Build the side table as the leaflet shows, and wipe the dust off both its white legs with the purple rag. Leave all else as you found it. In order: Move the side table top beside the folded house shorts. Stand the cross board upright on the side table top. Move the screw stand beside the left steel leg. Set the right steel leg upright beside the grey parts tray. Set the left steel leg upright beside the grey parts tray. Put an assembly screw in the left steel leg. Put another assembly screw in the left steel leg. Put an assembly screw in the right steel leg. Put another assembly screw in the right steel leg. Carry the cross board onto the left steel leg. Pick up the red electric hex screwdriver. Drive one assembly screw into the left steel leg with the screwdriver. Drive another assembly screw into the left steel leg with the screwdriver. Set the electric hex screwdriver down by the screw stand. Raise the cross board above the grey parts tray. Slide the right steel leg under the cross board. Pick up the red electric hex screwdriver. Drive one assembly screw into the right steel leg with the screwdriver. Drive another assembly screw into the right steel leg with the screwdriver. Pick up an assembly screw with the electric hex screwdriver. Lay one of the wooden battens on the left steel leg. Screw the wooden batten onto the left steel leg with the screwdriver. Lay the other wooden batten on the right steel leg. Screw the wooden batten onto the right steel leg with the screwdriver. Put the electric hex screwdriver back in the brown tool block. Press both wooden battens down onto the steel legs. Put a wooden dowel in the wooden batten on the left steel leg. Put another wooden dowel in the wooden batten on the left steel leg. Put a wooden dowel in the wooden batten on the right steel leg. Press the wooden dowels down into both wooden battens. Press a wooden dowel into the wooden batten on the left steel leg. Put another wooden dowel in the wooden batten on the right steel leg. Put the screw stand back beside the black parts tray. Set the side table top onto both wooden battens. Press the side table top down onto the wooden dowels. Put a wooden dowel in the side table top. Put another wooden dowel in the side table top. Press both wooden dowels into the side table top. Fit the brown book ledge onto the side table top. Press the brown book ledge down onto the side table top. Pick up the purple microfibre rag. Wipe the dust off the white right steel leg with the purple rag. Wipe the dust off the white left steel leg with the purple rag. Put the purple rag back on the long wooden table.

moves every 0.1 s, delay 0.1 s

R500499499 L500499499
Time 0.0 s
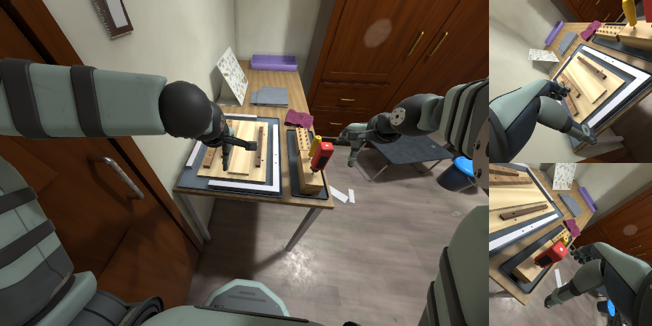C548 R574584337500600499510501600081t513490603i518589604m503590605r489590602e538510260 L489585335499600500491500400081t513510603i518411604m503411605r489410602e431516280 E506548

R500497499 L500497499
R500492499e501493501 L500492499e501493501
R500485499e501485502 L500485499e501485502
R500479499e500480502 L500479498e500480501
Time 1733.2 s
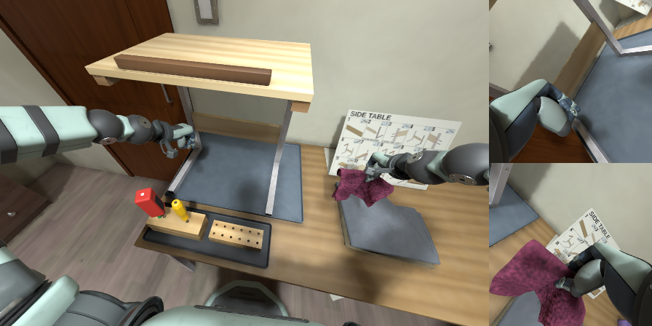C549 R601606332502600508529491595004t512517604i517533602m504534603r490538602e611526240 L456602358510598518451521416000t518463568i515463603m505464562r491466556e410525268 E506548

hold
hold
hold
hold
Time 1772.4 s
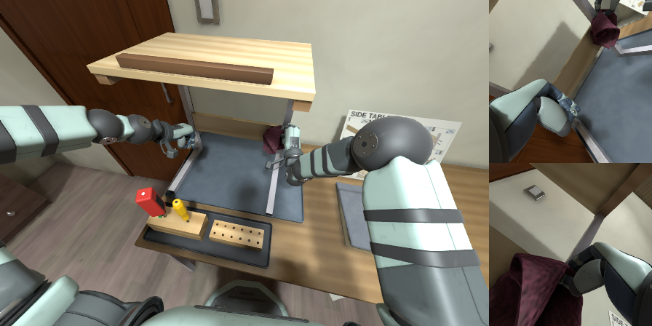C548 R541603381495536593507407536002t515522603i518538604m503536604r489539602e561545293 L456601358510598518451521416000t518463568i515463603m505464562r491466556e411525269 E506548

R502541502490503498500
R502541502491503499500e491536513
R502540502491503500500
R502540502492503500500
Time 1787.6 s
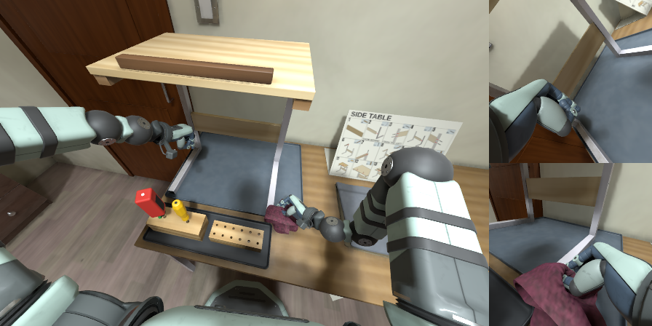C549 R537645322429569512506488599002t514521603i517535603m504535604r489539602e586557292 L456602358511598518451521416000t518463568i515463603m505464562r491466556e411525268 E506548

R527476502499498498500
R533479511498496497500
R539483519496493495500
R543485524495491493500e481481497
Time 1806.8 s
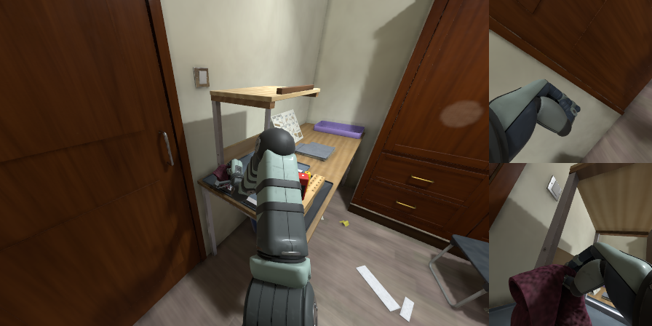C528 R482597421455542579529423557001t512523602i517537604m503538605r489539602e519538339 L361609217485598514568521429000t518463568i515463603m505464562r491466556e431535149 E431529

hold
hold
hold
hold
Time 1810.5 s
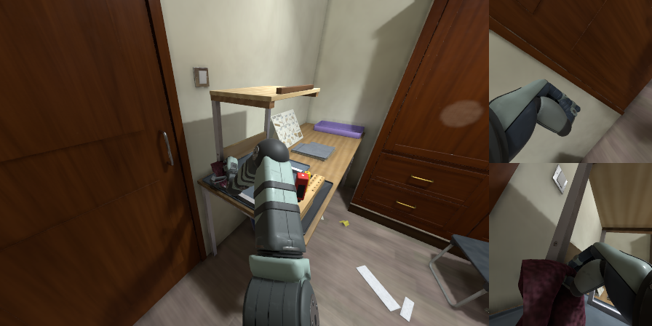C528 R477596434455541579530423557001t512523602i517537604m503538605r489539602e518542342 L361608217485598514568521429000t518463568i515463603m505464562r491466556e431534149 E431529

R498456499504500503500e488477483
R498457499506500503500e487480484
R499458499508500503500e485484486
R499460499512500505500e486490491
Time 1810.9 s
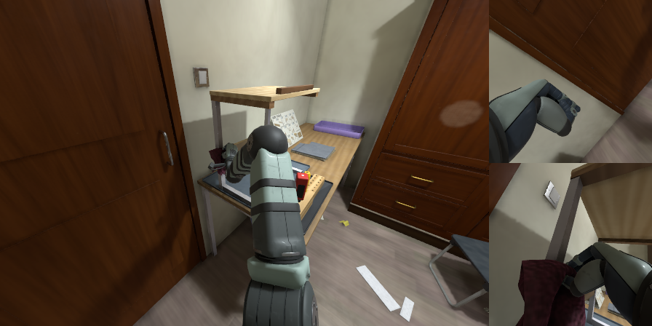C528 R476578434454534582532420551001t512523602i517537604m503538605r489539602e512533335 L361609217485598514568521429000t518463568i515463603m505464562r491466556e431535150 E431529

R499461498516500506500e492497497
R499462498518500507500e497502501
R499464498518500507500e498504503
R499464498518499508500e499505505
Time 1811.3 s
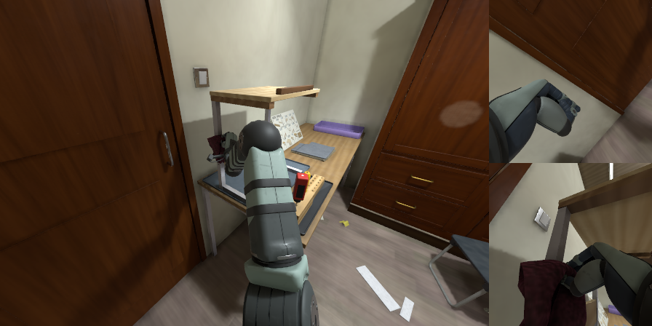C528 R476562434452511587539414533001t512524602i517537604m503538606r489539602e510533335 L361609217485598514568521429000t518463568i515463603m505464562r491466556e431535150 E431529

R500464498518499508500
R500465499517500509500
R500466498517500510500m503484489
R501467498516500510500
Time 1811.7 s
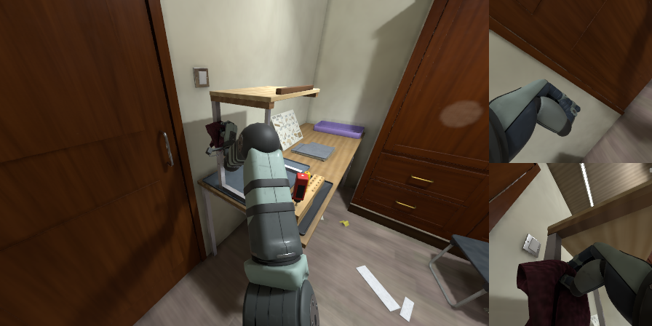C528 R477547433452484586550414511001t512525602i518538604m503538606r489539602e510535337 L361609217485598514568521429000t518463568i515463603m505464562r491466556e431535150 E431529

R501470498514499509500
R501474498512499508500
R500478499510500507500
R500483499508500506500i495472480
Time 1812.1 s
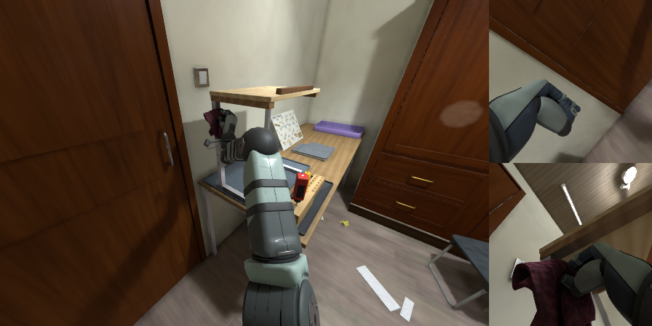C528 R477535433455462581560420496001t512525602i518538604m503539606r489539602e510539339 L361609217485598514568521429000t518463568i515463603m505464562r491466556e431535149 E431529

R500488499506499504500
R500497499504499503500
R500505498502500502500
R499509499
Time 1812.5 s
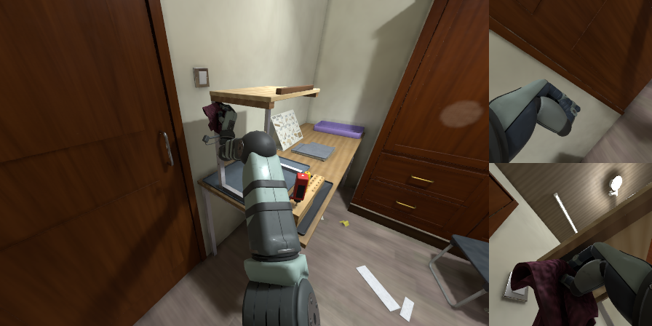C528 R477532433456455578564424491001t512525602i518539604m503539606r489539602e509541341 L361609217485598514568521429000t518463568i515463603m505464562r491466556e431535149 E431529

R500509499
R500505499
hold
hold
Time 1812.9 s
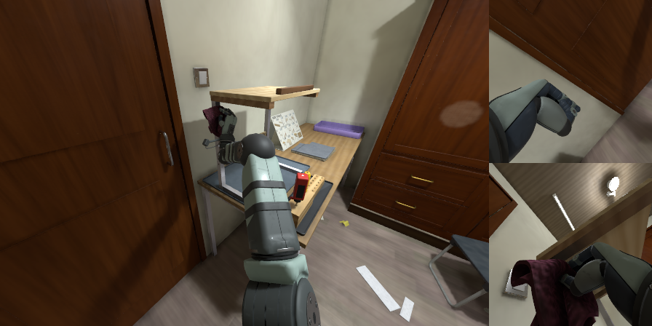C528 R477536433457454578564424491001t512525602i518539604m503539606r489539602e509542342 L361609217485598514568521429000t518463568i515463603m505464562r491466556e431535149 E431529

hold
R500494499
R500489499
R500486499
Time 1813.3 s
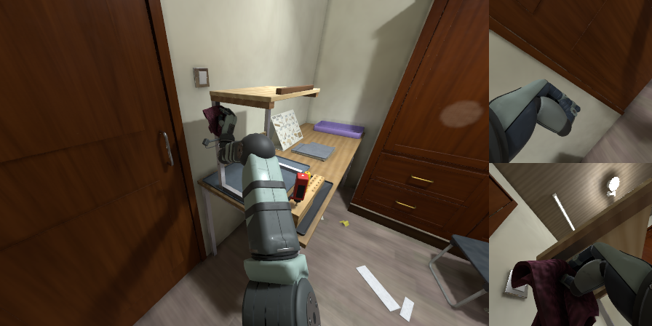C528 R477534433457454578564424491001t512525602i518539604m503539606r489539602e509541341 L361609217485598514568521429000t518463568i515463603m505464562r491466556e431535149 E431529

R500488498
R500496498
R500505499
R500509499
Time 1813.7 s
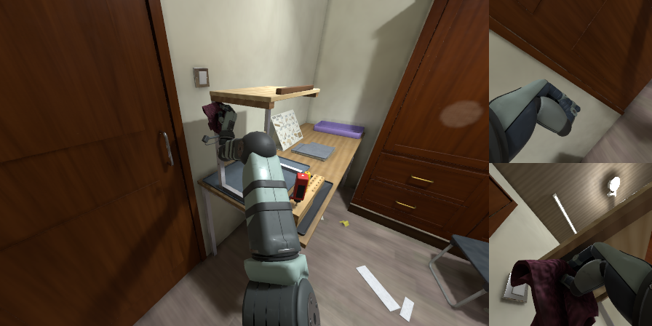C528 R477533433457454578564424491001t512525602i518539604m503539606r489539602e509541341 L361609217485598514568521429000t518463568i515463603m505464562r491466556e431535149 E431529

R500509499
R500501499
R500493499
R500488499
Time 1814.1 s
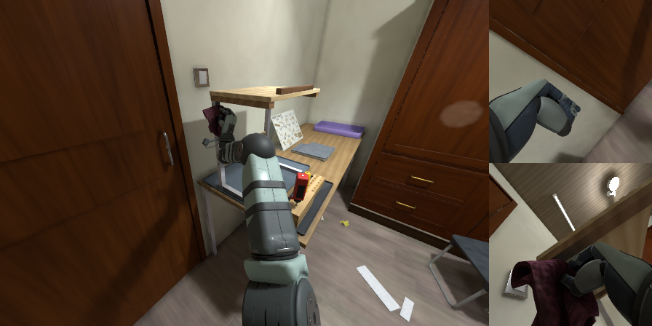C528 R477534432457454578564424491001t512525602i518539604m503539606r489539602e509542341 L361609217485598514568521429000t518463568i515463603m505464562r491466556e431535149 E431529

R500487499
R500495499
R500504499
R500509499
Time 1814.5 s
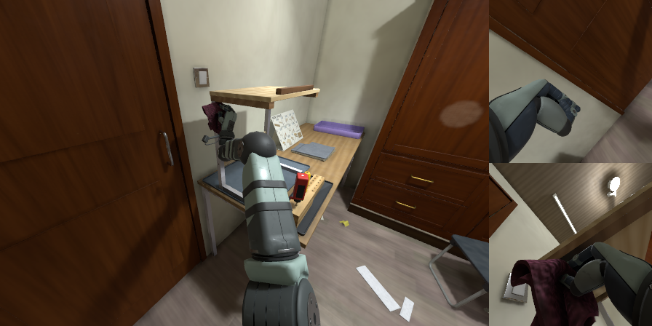C528 R477532433457454578564424491001t512525602i518539604m503539606r489539602e509541341 L361609217485598514568521429000t518463568i515463603m505464562r491466556e431535149 E431529

R500509499
R500502499
R501494499
R501488499
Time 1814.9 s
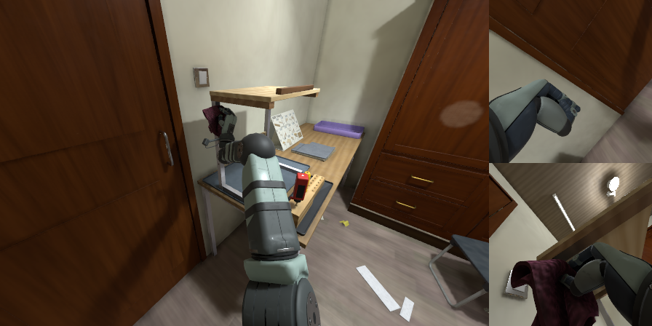C528 R477535432457454578564424491001t512525602i518539604m503539606r489539602e509542341 L361609217485598514568521429000t518463568i515463603m505464562r491466556e431535149 E431529

R500487499
R500494499
R500503499
R500511499500500500500
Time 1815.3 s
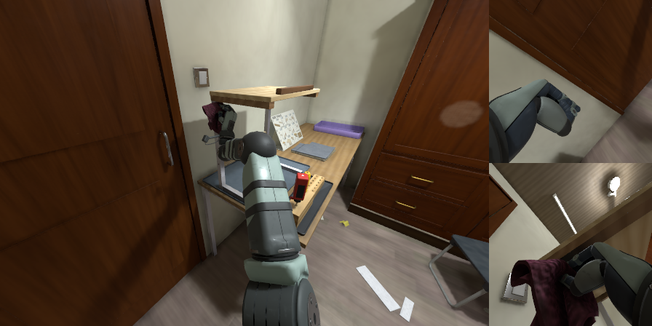C528 R477532433457454578564424491001t512525602i518539604m503539606r489539602e509541341 L361609217485598514568521429000t518463568i515463603m505464562r491466556e431535149 E431529

R500516499498500499500
R500519500494500496500
R500520500490500493500
R500520500487501491500
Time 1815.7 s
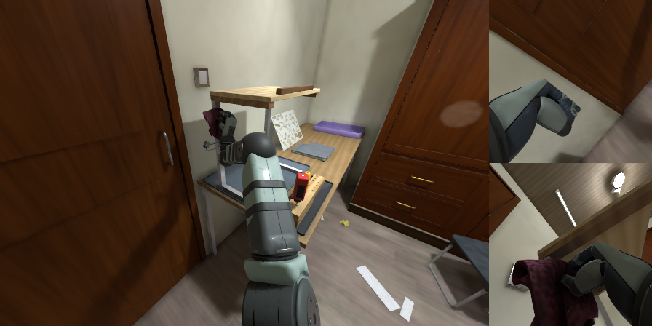C528 R477541433454464581560420497001t512525602i518539604m503539606r489539602e509540340 L361609217485598514568521429000t518463568i515463603m505464562r491466556e431535149 E431529

R499521500486501490500
R499522500485500490500
R499523500484500490500
R500526501484501491500
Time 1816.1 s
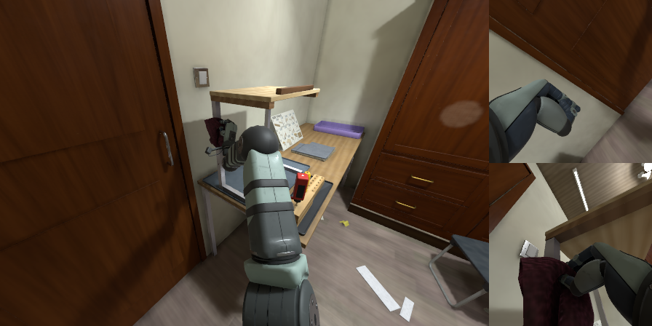C528 R476552433451490587547413516001t512525602i518538604m503539606r489539602e510535336 L361609217485598514568521429000t518463568i515463603m505464562r491466556e431535149 E431529

R500528501483501492500
R500531501482500493500
R500532501483500494500
R500533501484500494500
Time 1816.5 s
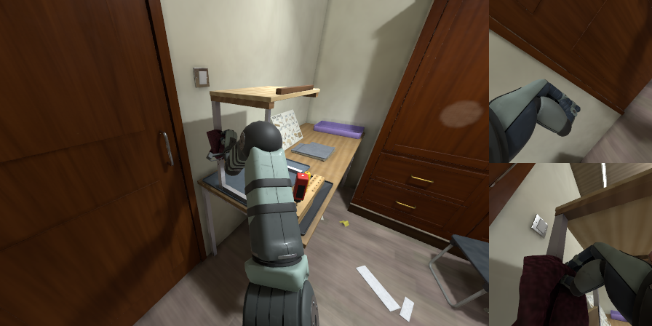C528 R476566434452517586538415538001t512524602i518538604m503538606r489539602e511533335 L361609217485598514568521429000t518463568i515463603m505464562r491466556e431535150 E431529

R500534501484500494500i495473481e491501499
R500536501488500495500e485505502
R499538501492500496500
R499539501495500498500
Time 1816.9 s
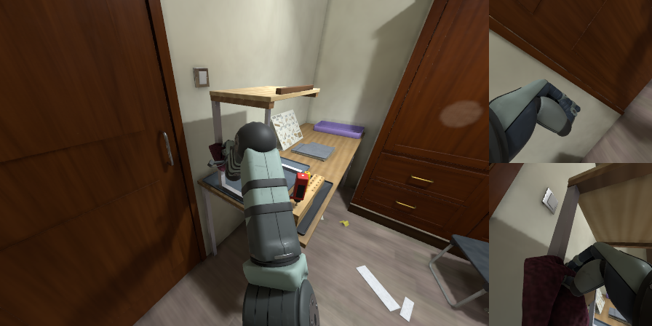C528 R476583434454536581531421553001t512523603i518537604m503538606r489539602e507535336 L361609217485598515568521429000t518463568i515463603m505464562r491466556e431535150 E431529

R500539501496500499500
R500539501497500498500
R499539500497500498500
R499539500497500498500
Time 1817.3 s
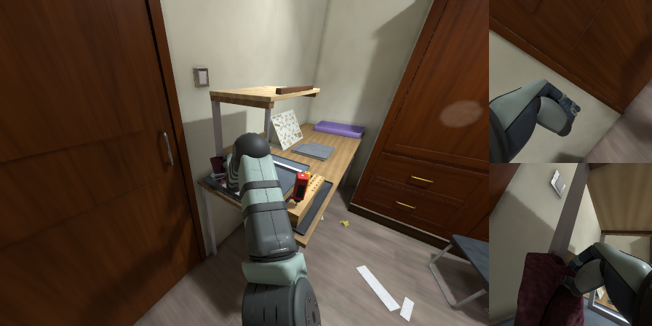C528 R476600434456542579529423557001t512523603i518537604m503538606r489539602e505544342 L361609217485598514568521429000t518463568i515463603m505464562r491466556e431535149 E431529

R500539501497500498500
R500537501498500499500
R499532500498500499500
R499522500
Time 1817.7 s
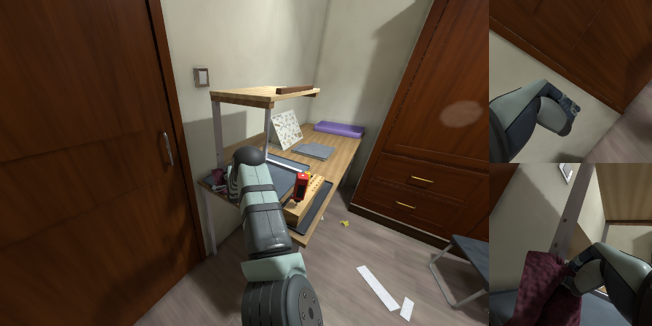C528 R476615434457546578528425560001t512523603i518537604m503538606r489539602e504552346 L361609217485598514568521429000t518463568i515463603m505464562r491466556e431535149 E431529

R499511500499500500500
hold
hold
hold
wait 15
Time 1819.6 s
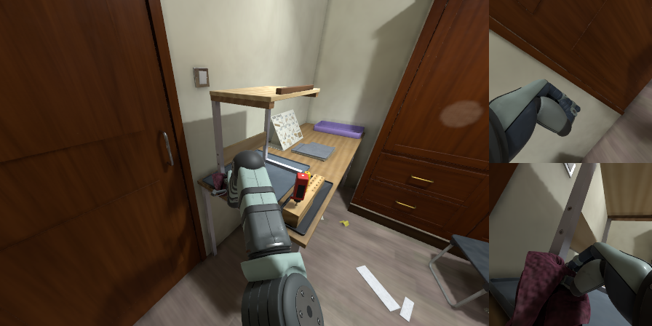C528 R476620434457548577527426561002t512523603i518537604m503538606r489539602e504556348 L361609217485598514568521429000t518463568i515463603m505464562r491466556e431535149 E431529

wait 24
R499500501
R499503501
R499508500499500499500
R499512501497501498500
R499512501494501496500
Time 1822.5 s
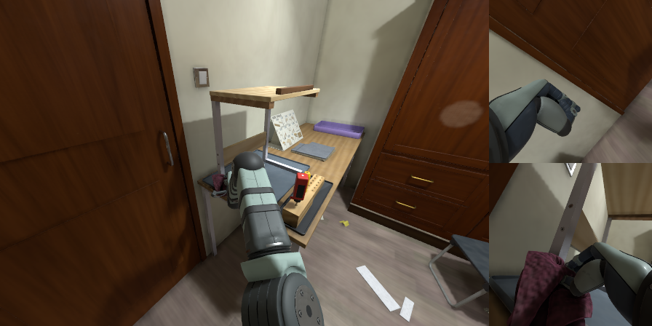C528 R476622434458549576527426562002t512523603i518537604m503538606r489539602e504557349 L361609217485598514568521429000t518463568i515463603m505464562r491466556e431535149 E431529

R500509501491502493500
R500507501488502490500
R501506500487502490500
R507506496488502492500
